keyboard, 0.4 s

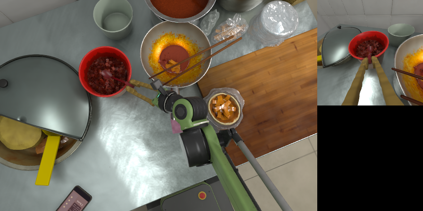R -78 868 198, -69 60 40, 51 1 86, 8. Camera 1841, 1 99 15, 100 -1 0

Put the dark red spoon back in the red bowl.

> d1 z21
